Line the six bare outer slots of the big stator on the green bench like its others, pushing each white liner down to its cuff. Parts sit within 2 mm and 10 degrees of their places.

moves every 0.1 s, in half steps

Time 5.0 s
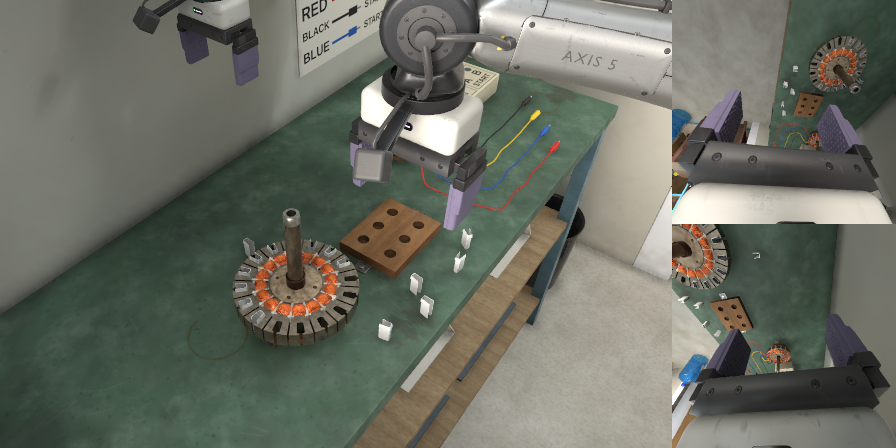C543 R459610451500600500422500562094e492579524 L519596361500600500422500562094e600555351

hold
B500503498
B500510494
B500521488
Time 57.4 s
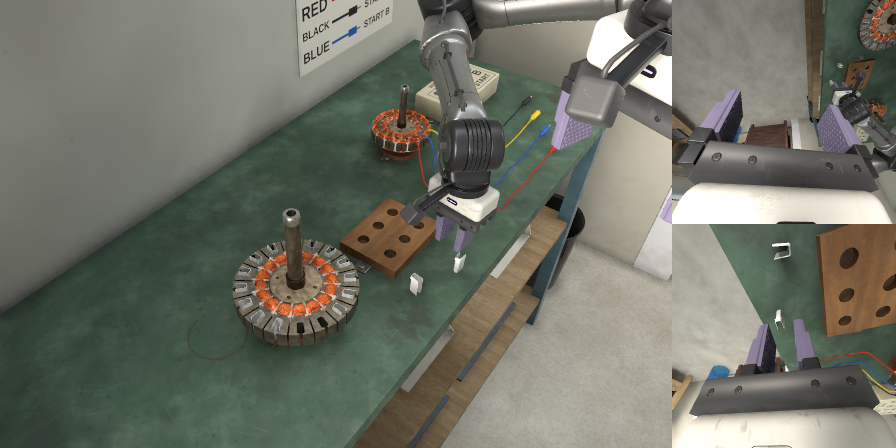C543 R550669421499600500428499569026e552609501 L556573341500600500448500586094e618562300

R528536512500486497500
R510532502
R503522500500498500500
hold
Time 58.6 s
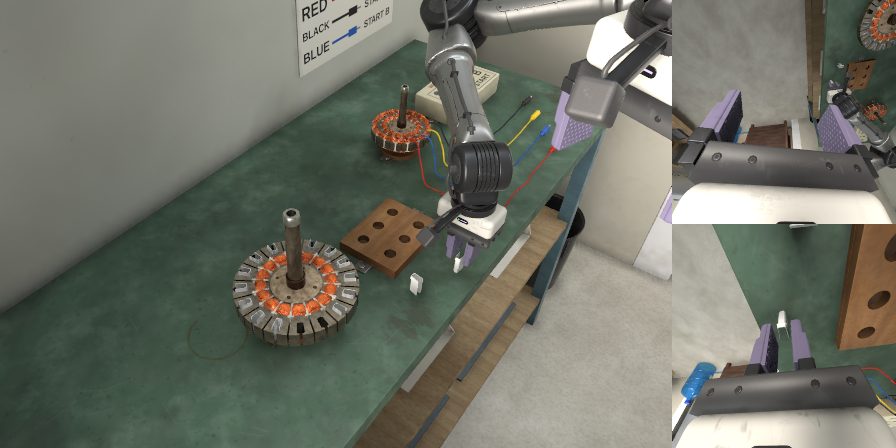C543 R554680422500600500422500563020e554613501 L556573341500600500448500586094e618562300

hold
R500502500
R501500498500500500497
hold
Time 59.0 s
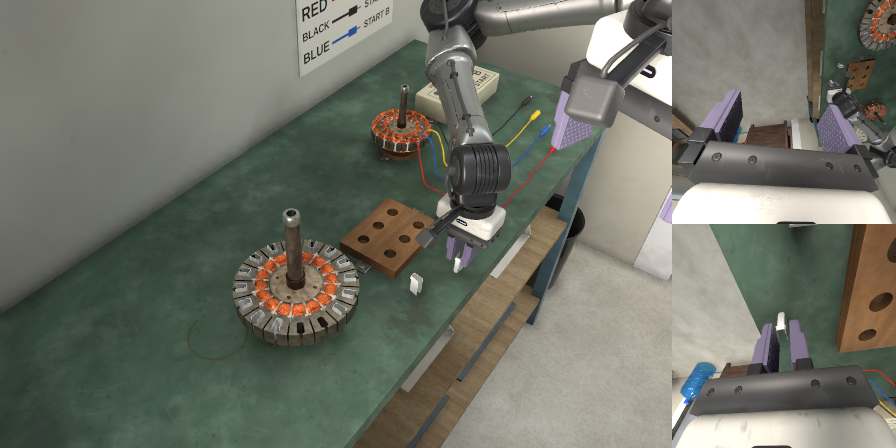C543 R554681422500600500422500563017e554613501 L556573341500600500448500586094e618562300

R500500500500500500497
hold
R500500500500500500497
R500500500
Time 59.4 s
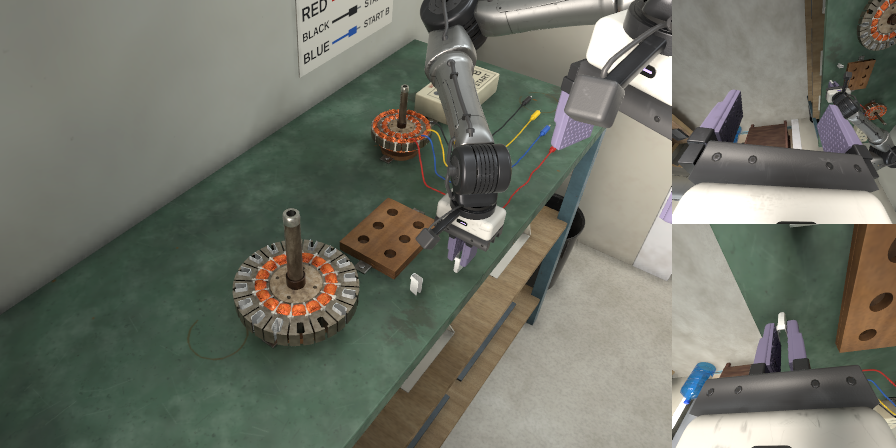C543 R554681422500600500422500563012e554613501 L556573341500600500448500586094e618562300

R500500500500500500497
hold
hold
R500476500500506500500
R498450499500514500500
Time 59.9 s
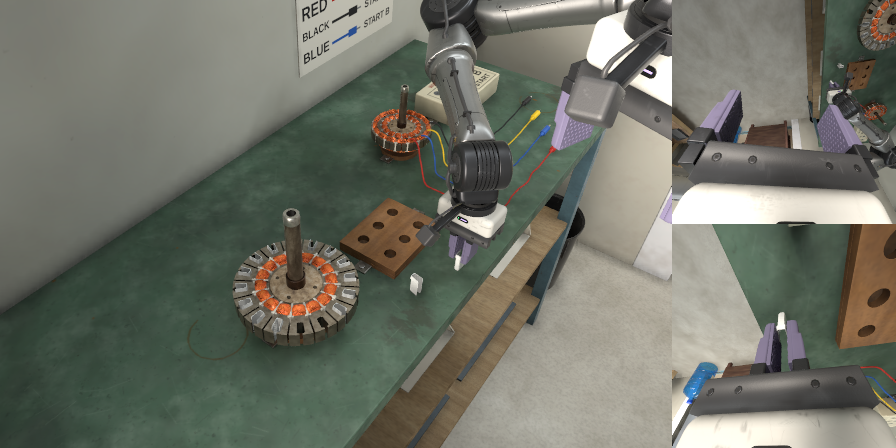C543 R554678422500600500424500565012e554613501 L556573341500600500448500586094e618562300

R494424498500526500500
R490410493500540500500
R472414478500552500500
R453432462500560500500e477484467
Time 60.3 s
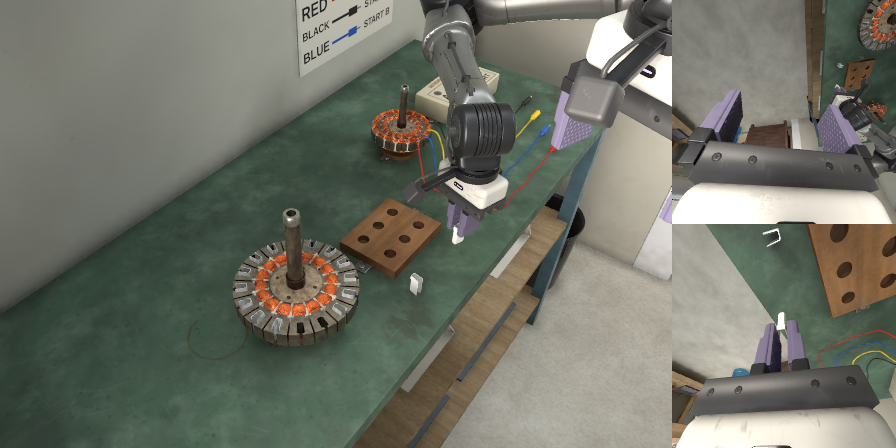C543 R550661420500600500447500585012e552608502 L556573341500600500448500586094e618562300

R438456449500566500500e473492452
R430474443500570500500
R428490442500572500500 L500500500
R428494442500574500500
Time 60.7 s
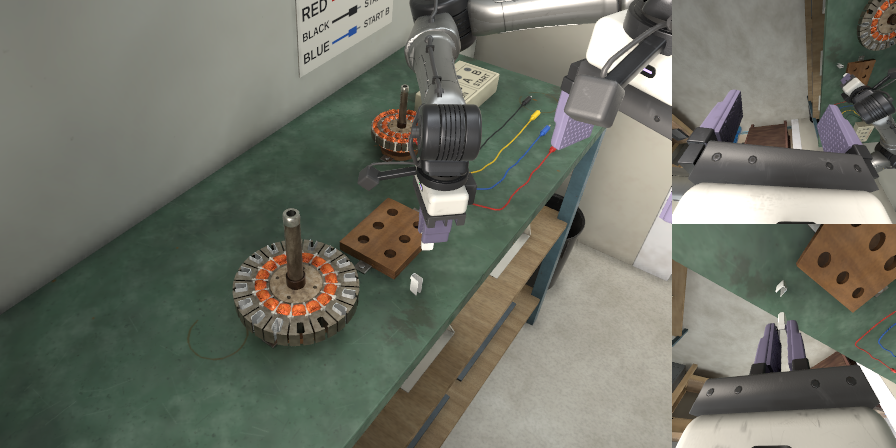C543 R535656408500600500495500600012e547608491 L556573341500600500448500586094e618562300

R428496442500574500500
R427498444499574502500
R425498443499574502500
R424500442499572502500e484502425
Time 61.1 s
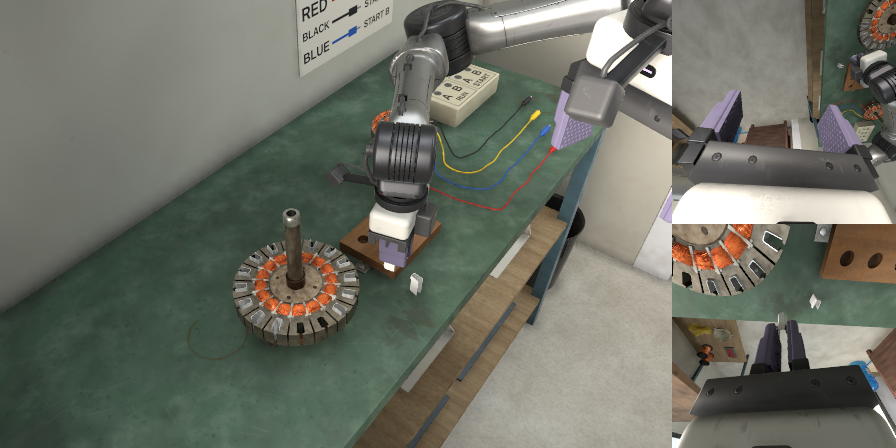C543 R520656396501600500546500589012e543611477 L556573341500600500448500586094e618562300

R423500439499568502500
R420502439500564503500
R422502438502558501500
R425504440500548500500
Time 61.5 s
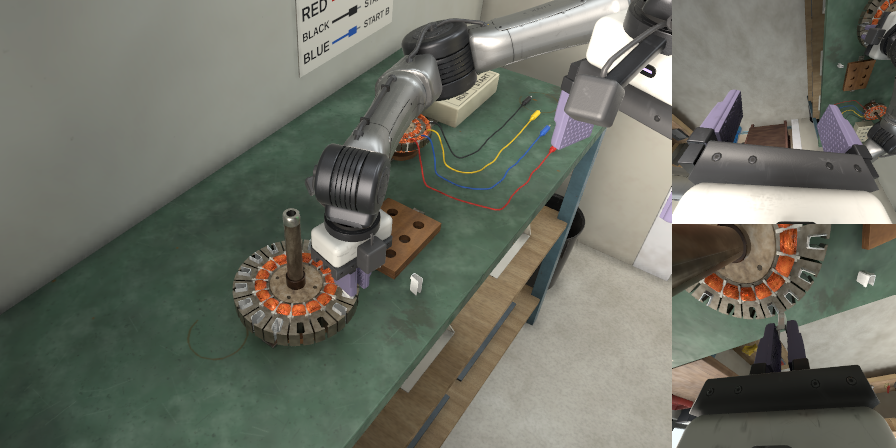C543 R504656384501600501580499560012e541611459 L556573341500600500448500586094e618562300

R440510453499532502500
R459520471500520503500
R479522488500510503500
R493520495
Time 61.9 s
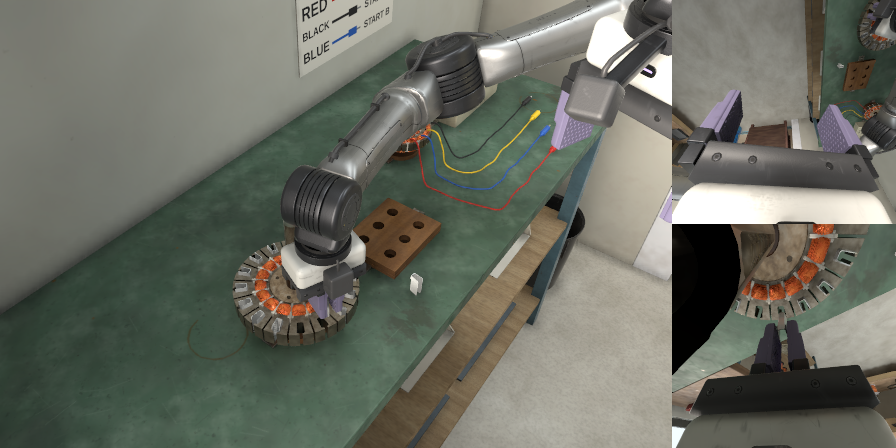C543 R497659378501600500587499549012e541610446 L556573341500600500448500586094e618562300

R497512500
hold
hold
hold
R501502498
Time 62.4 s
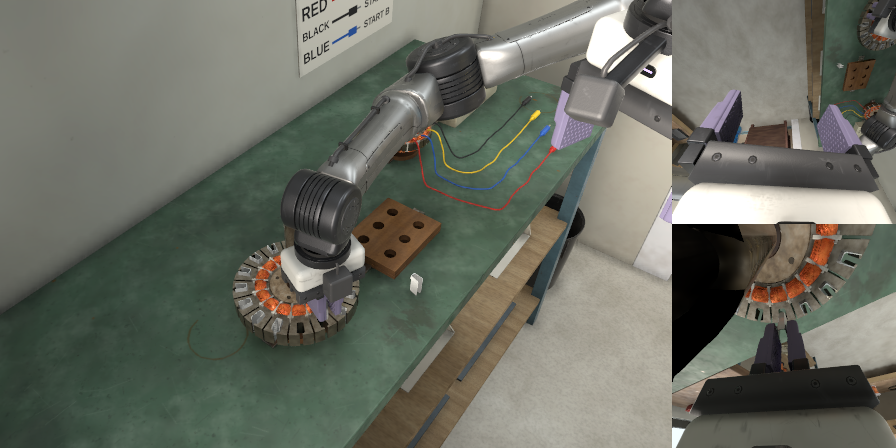C543 R497660378500600500587500549012e542611446 L556573341500600500448500586094e618562300

hold
R500504497
R500506497
R501508498
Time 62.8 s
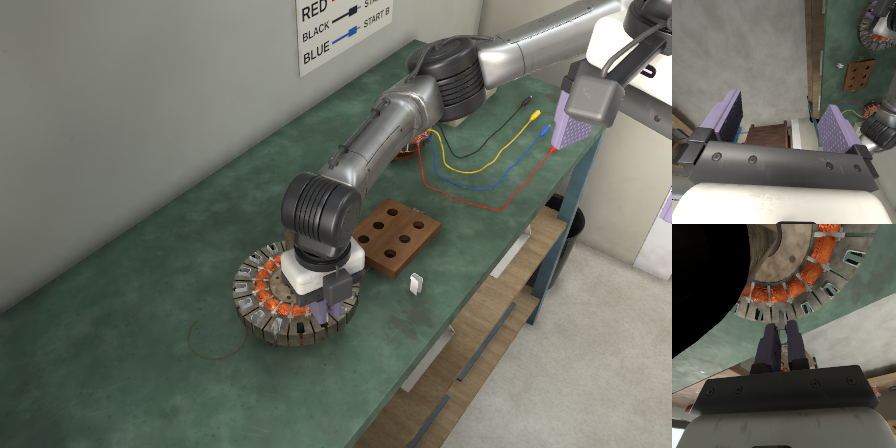C543 R497661378500600500587500549012e542611446 L556573341500600500448500586094e618562300

R500510500
R500510500
R500510500
R500510500
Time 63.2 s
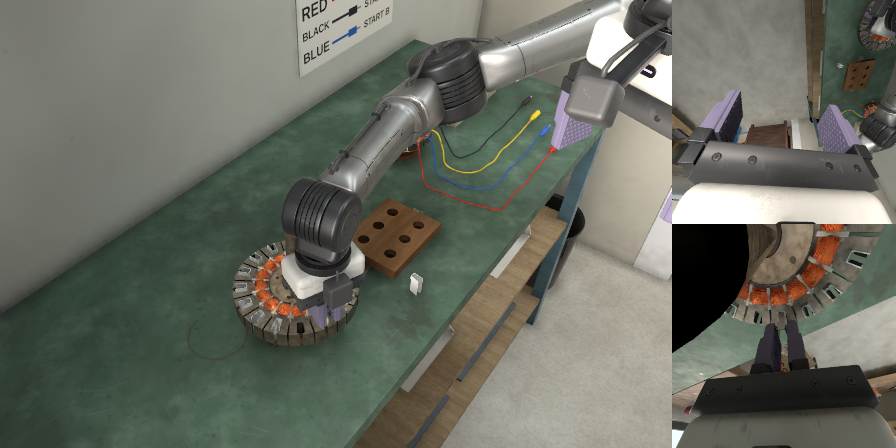C543 R497663378500600500587500549012e542612445 L556573341500600500448500586094e618562300

R500512500
R500512500
R500512500
R500510500499498502500
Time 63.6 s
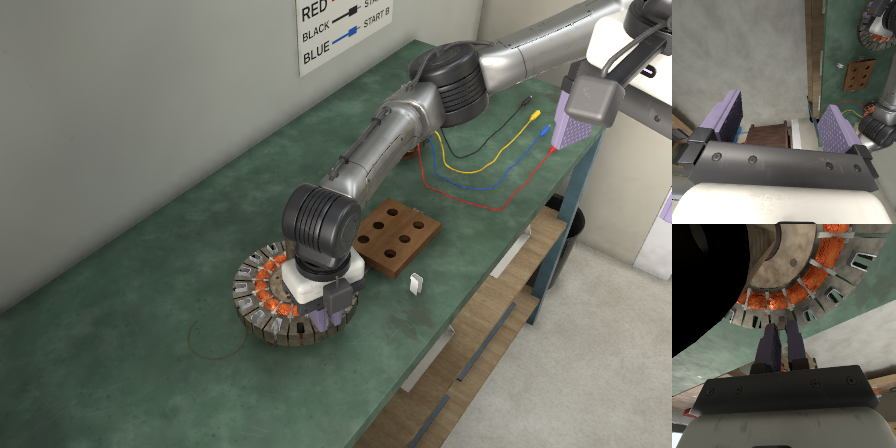C543 R497666378500600500587500549012e543613445 L556573341500600500448500586094e618562300

R500510500
R500510500
R500510500
R500510500
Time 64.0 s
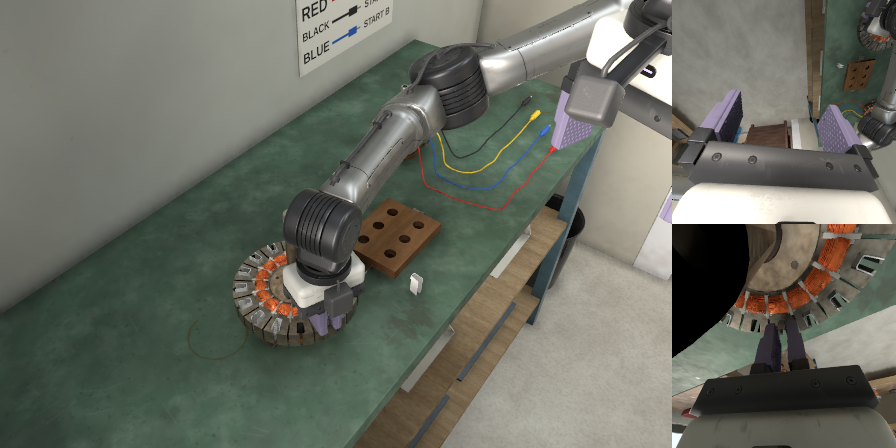C543 R497668378499600500587500550012e543614445 L556573341500600500448500586094e618562300

R500510500
R500508500
hold
R500502500
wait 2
R500500500500500500508
hold
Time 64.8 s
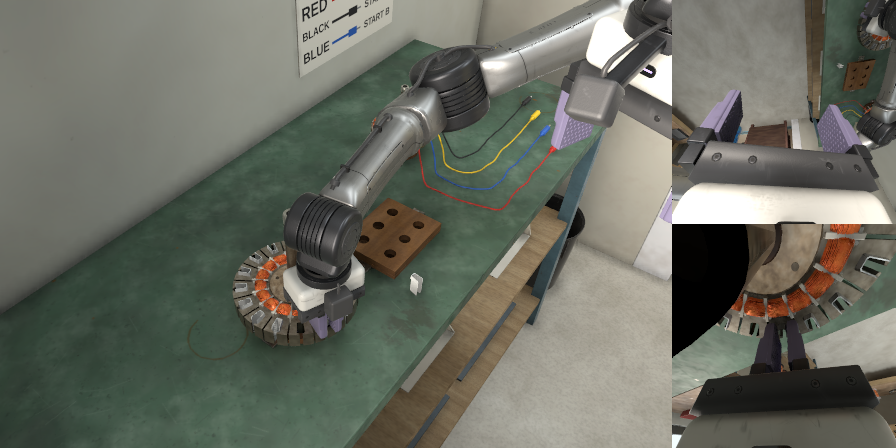C543 R497669378499600500587500550012e543615445 L556573341500600500448500586094e618562300

hold
hold
hold
hold
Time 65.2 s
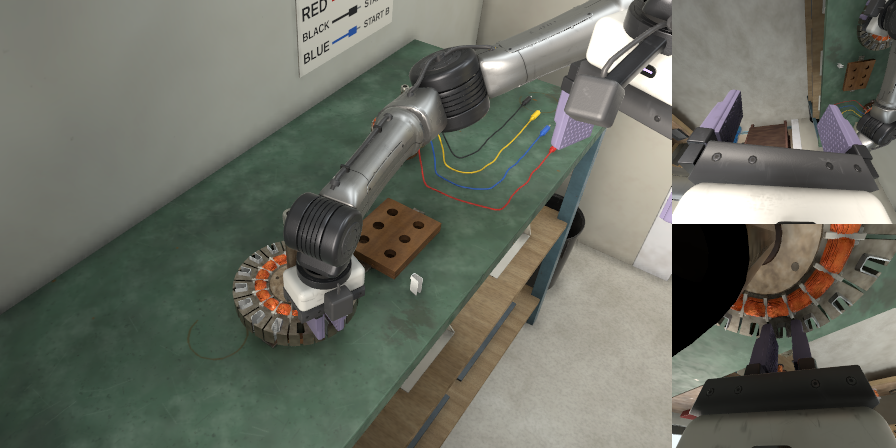C543 R497669378499600500587501550020e543615445 L556573341500600500448500586094e618562300

R500488500
R501468498e491480506
R512454501500498500506
R534454504
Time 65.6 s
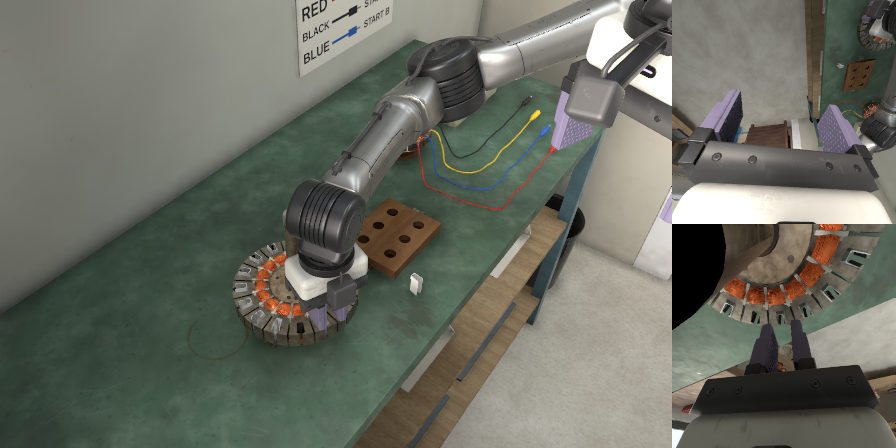C543 R498662378499600500586501550020e542612447 L556573341500600500448500586094e618562300

R563470518500494500500
R589490533501490498500
R603504552501488498500
R604510568500486497500e512514598
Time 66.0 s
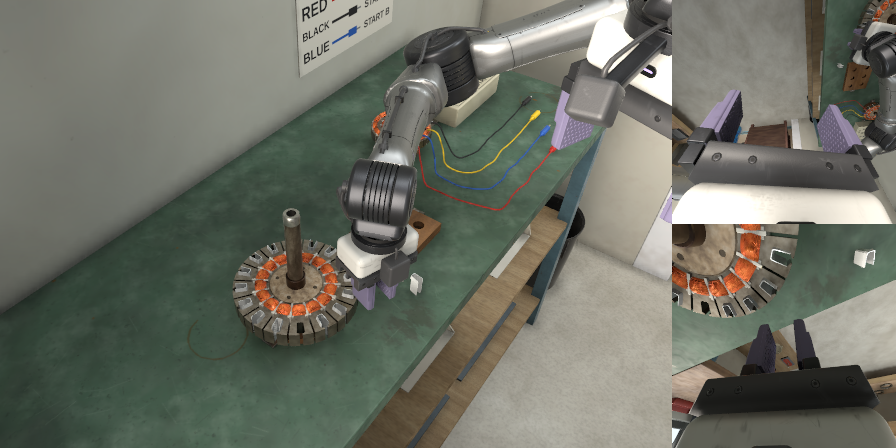C543 R517660385499600500583501556026e542614461 L556573341500600500448500586094e618562300

R596516582500486497500e516508606
R585520594501486498500e520504607
R566530590501488498500e524504595
R543542574501490498500
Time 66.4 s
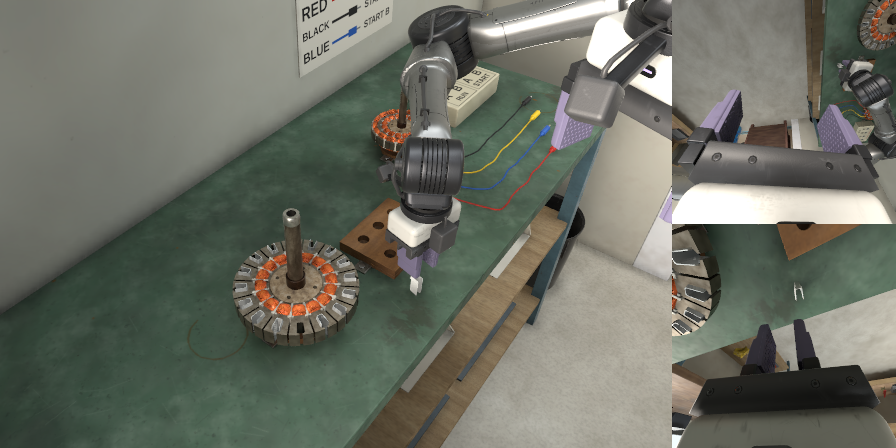C543 R532665403499600500577500564026e546616482 L556573341500600500448500586094e618562300

R522550549
R508552523501496498500
R503544507
R500532500
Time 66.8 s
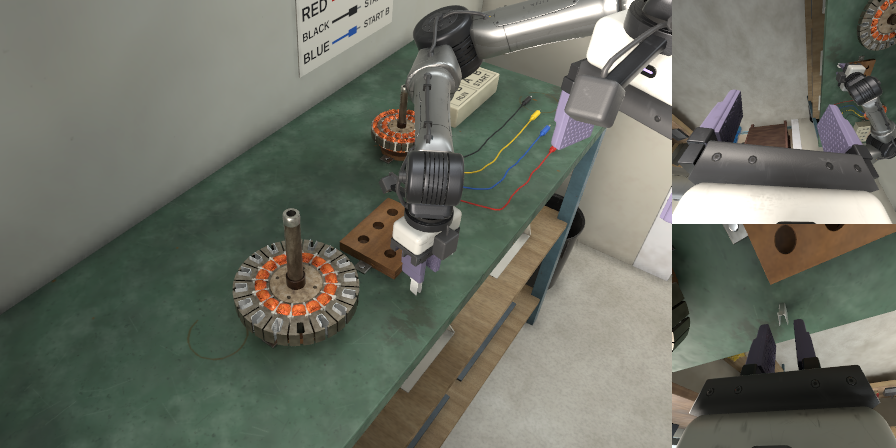C543 R534674408500600501575500566026e549618488 L556573341500600500448500586094e618562300

R500518500
hold
hold
hold
R500512497497500500497
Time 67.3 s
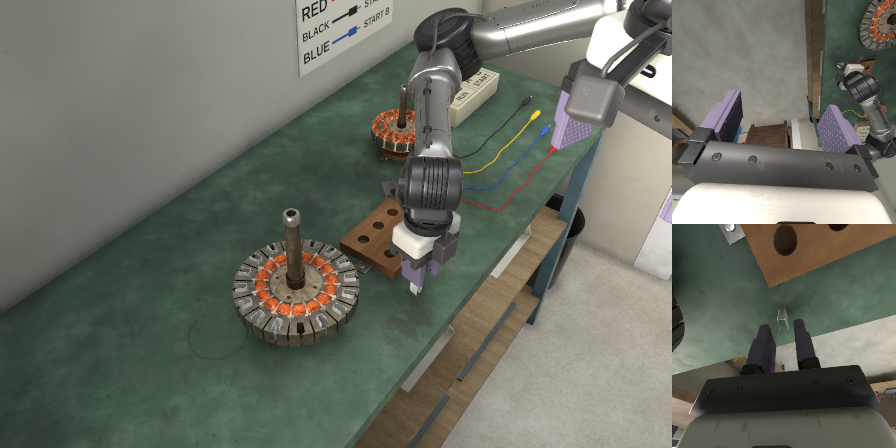C543 R534676408500600501575500566026e550619487 L556573341500600500448500586094e618562300

R500524497
R501526498
R501516498
R500510500500498500497
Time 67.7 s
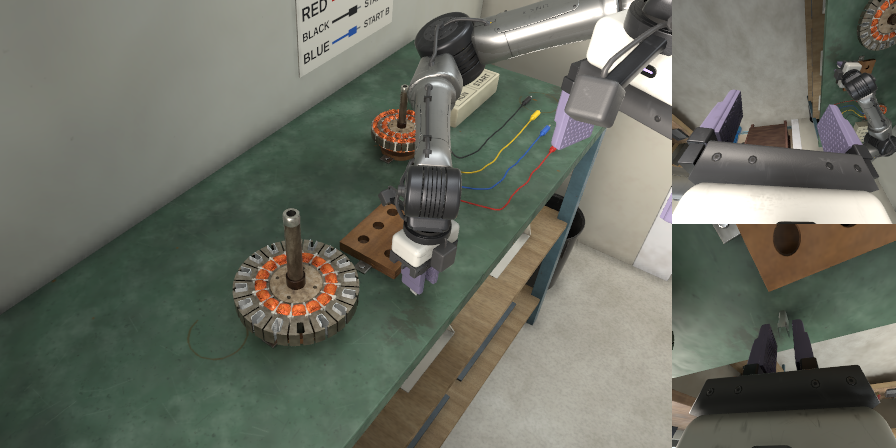C543 R534680408500600499575500566023e551621487 L556573341500600500448500586094e618562300

hold
hold
hold
R500500500500500500497
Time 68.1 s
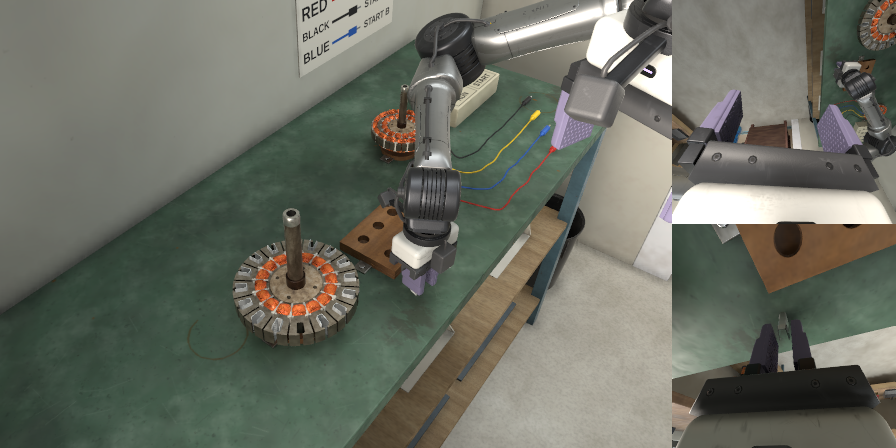C543 R534681408500600499575500566020e551621487 L556573341500600500448500586094e618562300

hold
R500500500500500500497
hold
R500500500500500500497
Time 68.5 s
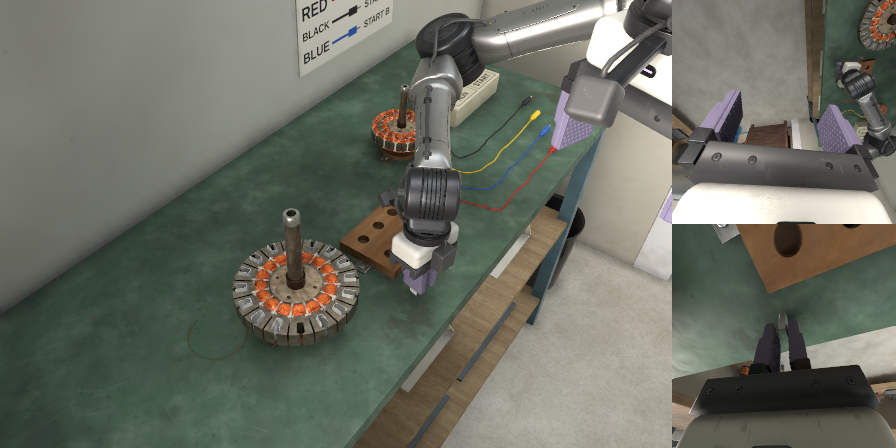C543 R534681408500600499575500566014e551621487 L556573341500600500448500586094e618562300

hold
R500500500500500500497
hold
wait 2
R500478500
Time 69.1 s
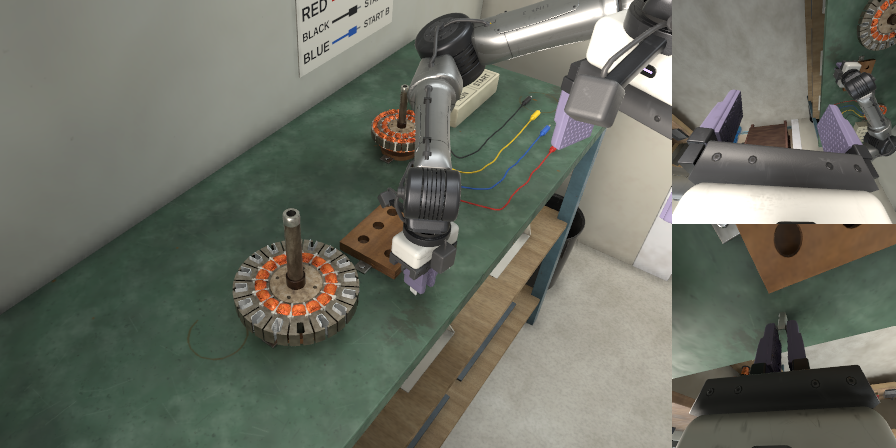C543 R534681408500600500575500566012e551621487 L556573341500600500448500586094e618562300

R500450500
R498420496
R494406488e480462493
R483412466500502500500e475466470
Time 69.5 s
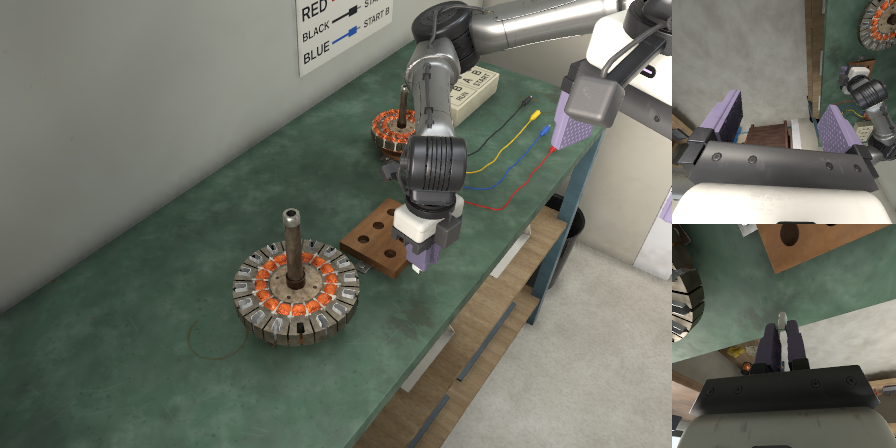C543 R533664406500600499575501566012e548616487 L556573341500600500448500586094e618562300

R467430445500506500500
R447456426501516498500
R428476418501528498500
R417488420500538500500
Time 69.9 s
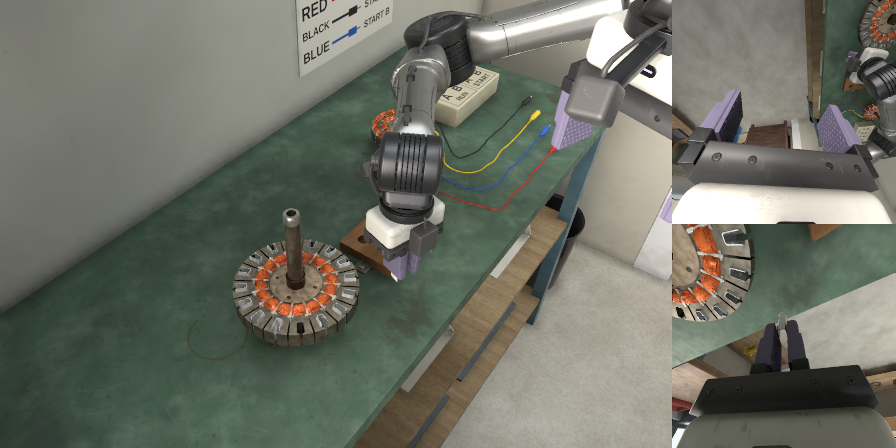C543 R521656391501600500584499555012e543613472 L556573341500600500448500586094e618562300

R411494428500542503500
R404498438502544501500
R399502446500544500500e495480406
R399502456499540502500
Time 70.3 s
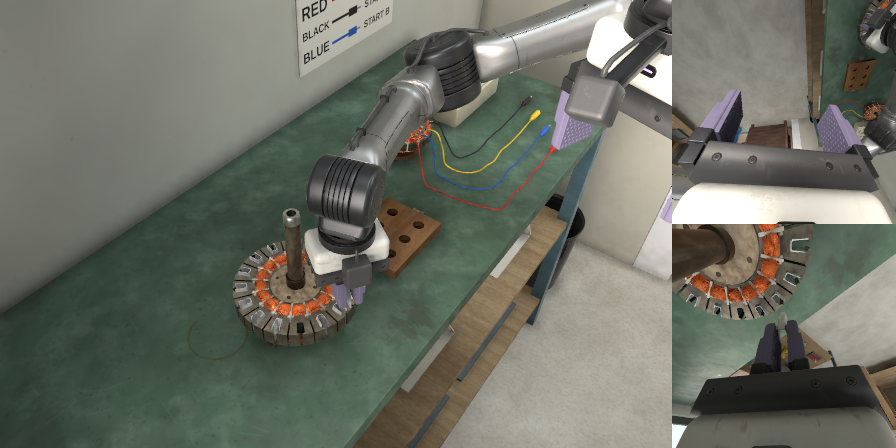C543 R502655379501600500596499527012e541611452 L556573341500600500448500586094e618562300

R407504469500532503500
R428514484500520503500
R453520494500512503500
R477522501
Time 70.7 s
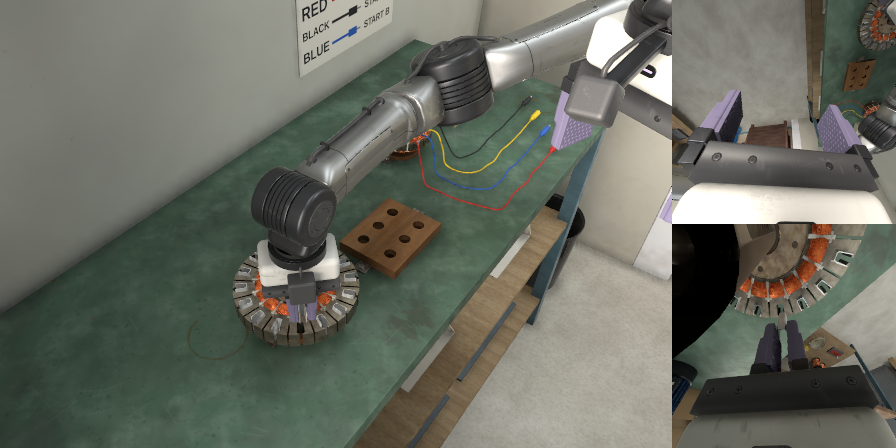C543 R489658375501600500599499514012e542608437 L556573341500600500448500586094e618562300

R492520501499502502500
R497514500
hold
hold
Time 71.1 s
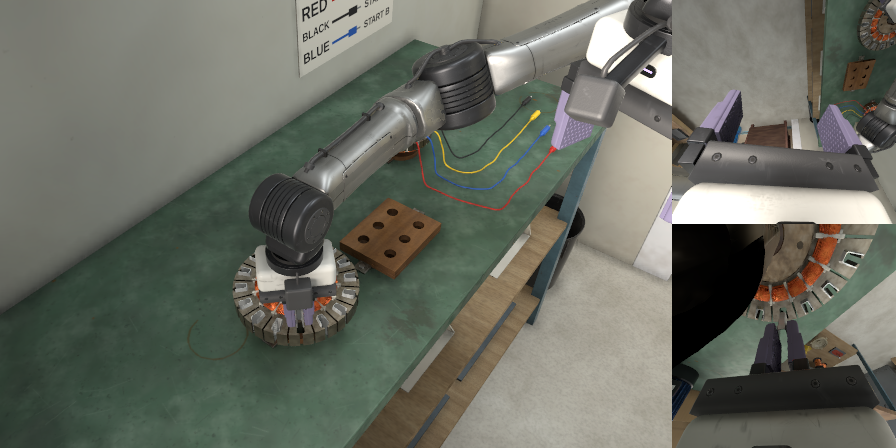C543 R488660375500600500599500513012e543608436 L556573341500600500448500586094e618562300

hold
hold
R500504500
R501508498
R501512498
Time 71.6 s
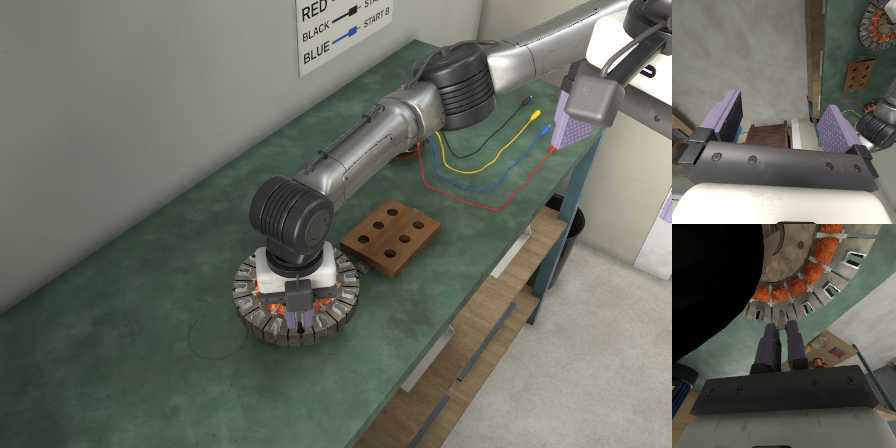C543 R488661375500600500599500513012e543609436 L556573341500600500448500586094e618562300

R500512500
R499510502
R500510500
R500510500
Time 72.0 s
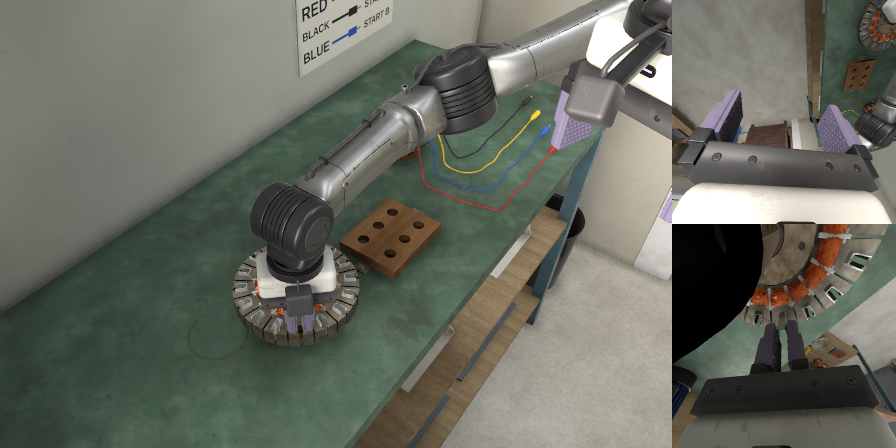C543 R488663375500600500599500513012e543610435 L556573341500600500448500586094e618562300

R500512500
R500512500
R500510500
R500510500
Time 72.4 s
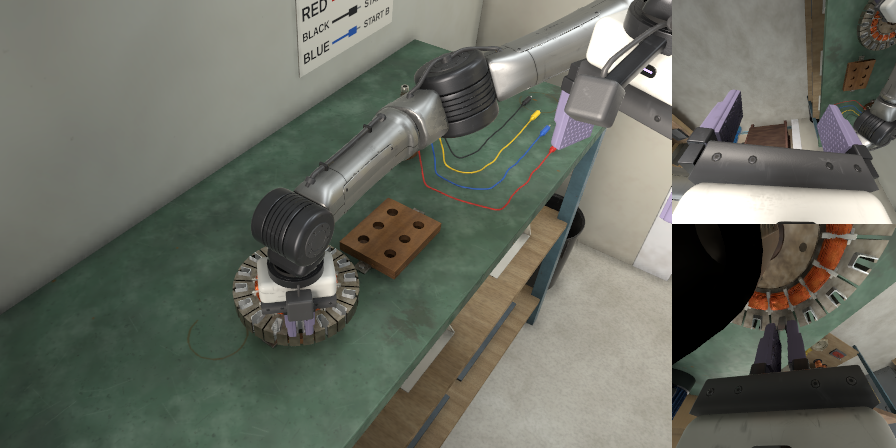C543 R488666375500600500599500513012e544611435 L556573341500600500448500586094e618562300

R500512500
R500512500
R500510500
R500510500
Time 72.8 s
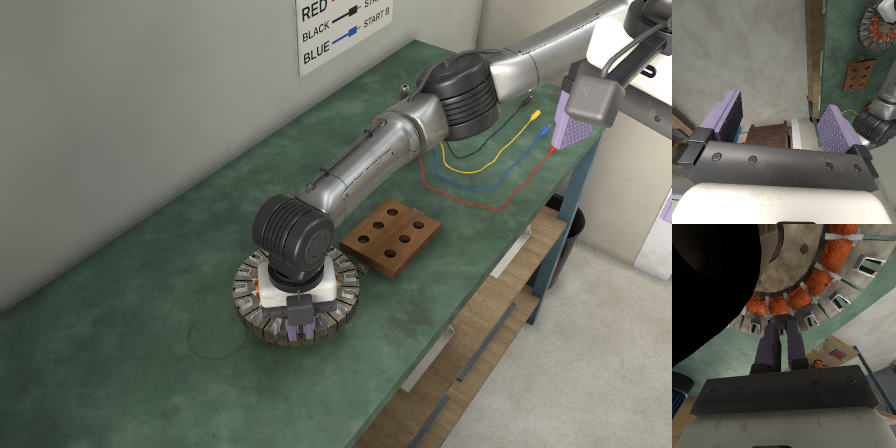C543 R488668375500600500599500513012e544612434 L556573341500600500448500586094e618562300

R500510500
hold
R500502500
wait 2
R500500500502500501508
hold
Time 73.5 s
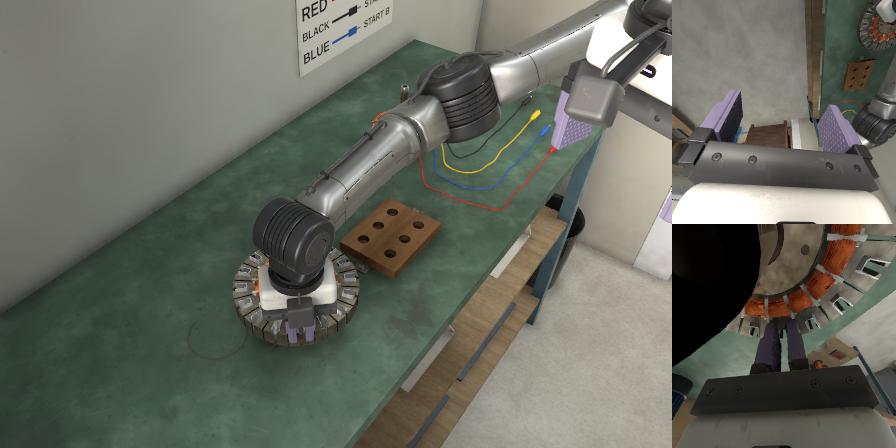C543 R488669375500600500599500513012e544612434 L556573341500600500448500586094e618562300

R500500500500500500500
hold
hold
hold
R500490500
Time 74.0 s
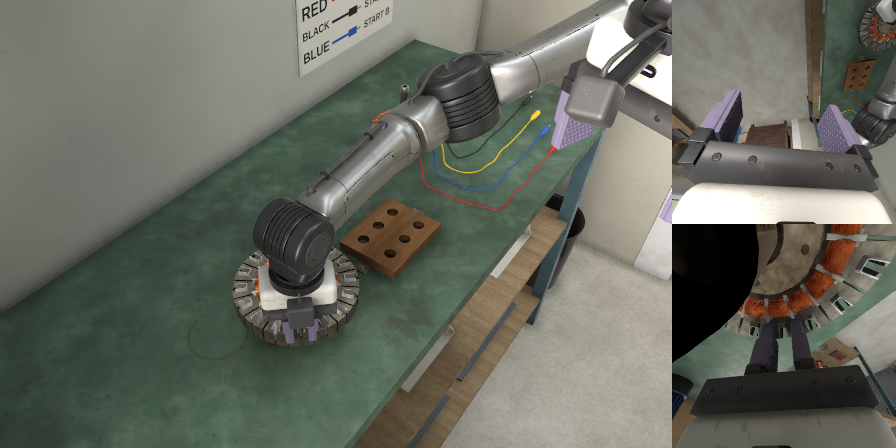C543 R488669375500600500599500513020e544612434 L556573341500600500448500586094e618562300

R500468500
R501438496500500500540
R501410491500500500540e483458510
R502396480500500500540e485448497
